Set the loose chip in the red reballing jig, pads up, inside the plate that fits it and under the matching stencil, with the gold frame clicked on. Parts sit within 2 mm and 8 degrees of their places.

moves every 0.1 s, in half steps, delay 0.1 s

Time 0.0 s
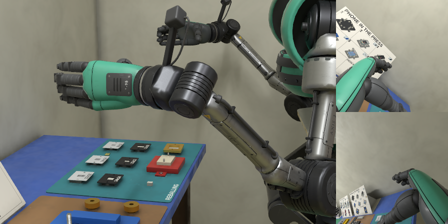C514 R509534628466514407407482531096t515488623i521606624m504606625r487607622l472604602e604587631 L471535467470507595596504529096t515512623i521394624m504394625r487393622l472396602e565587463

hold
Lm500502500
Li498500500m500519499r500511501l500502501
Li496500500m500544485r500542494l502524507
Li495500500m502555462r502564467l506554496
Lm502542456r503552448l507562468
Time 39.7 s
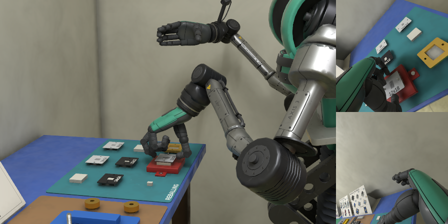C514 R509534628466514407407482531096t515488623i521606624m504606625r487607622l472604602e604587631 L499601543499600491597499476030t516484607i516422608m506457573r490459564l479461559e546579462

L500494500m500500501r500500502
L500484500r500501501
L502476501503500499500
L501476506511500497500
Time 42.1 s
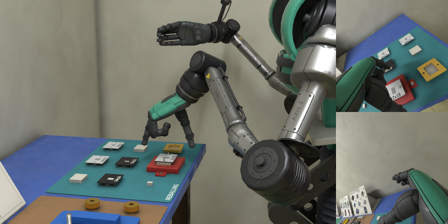C514 R509534628466514407407482531096t515488623i521606624m504606625r487607622l472604602e604587631 L500591546503599513598500478071t515512623i515395624m506457574r490460566l479461559e547580461

L502500515511500497500t500483501i500516501
L506500525518500497500t500486500i500513500
L508500533524498496500t500489500i500510500
L509500539527496495500t500492500i500508500
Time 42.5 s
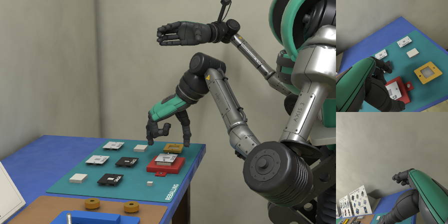C514 R509534628466514407407482531096t515488623i521606624m504606625r487607622l472604602e604587631 L501591551505597523598500478044t515494624i515413625m506457574r490460566l479461559e550581461

L508500540528496494500t500497500i500501500
L509504539529498495500i500501500
L511506540529498495500
L511512540529498495500
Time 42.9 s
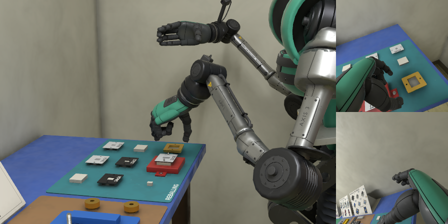C514 R509534628466514407407482531096t515488623i521606624m504606625r487607622l472604602e604587631 L503591560508590542598500480038t515490624i515416625m506457574r490460566l479461559e556585463

L507520538528498494500
L506522532524498496500
L506518525518498497500
L504510512510498499500
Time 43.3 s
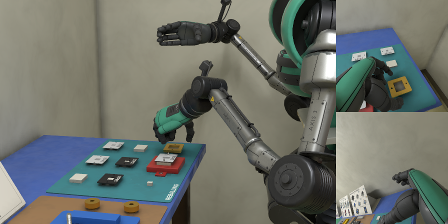C514 R509534628466514407407482531096t515488623i521606624m504606625r487607622l472604602e604587631 L505595568511581558598500481038t515490624i515417626m506457574r490460566l479461559e562587465

hold
L500500500
hold
hold
L496510502
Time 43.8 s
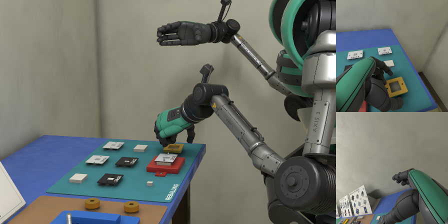C514 R509534628466514407407482531096t515488623i521606624m504606625r487607622l472604602e604587631 L505596569511579560598500482038t515490624i515417626m506457574r490460566l479461559e563587465

L491522506
L491526506e497498498
L496524502e499496494
L500516500e502498497
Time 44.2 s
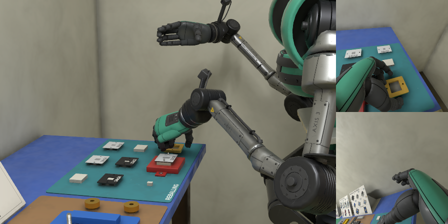C514 R509534628466514407407482531096t515488623i521606624m504606625r487607622l472604602e604587631 L504600571511579560598500482038t515490624i515417626m506457574r490460566l479461559e563587465

Le503500499
hold
Lt500499500i500501500
Lt500493500i500507500
Lt500488500i500511500
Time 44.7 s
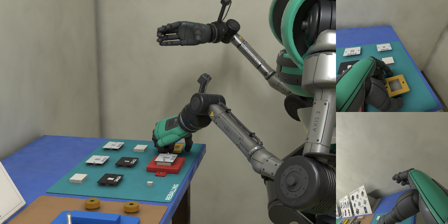C514 R509534628466514407407482531096t515488623i521606624m504606625r487607622l472604602e604587630 L504601571511579560598500482035t515488624i515419626m506457574r490460566l479461559e563587464

Lt500498500i500502500
Lt500494499i500506499m500500499r500500499l500500499
Lt501490498i501510498m500500497r500500497l501500497
Lt501487498i501513498
L500498500t501487498i501513498m500500497r500500497
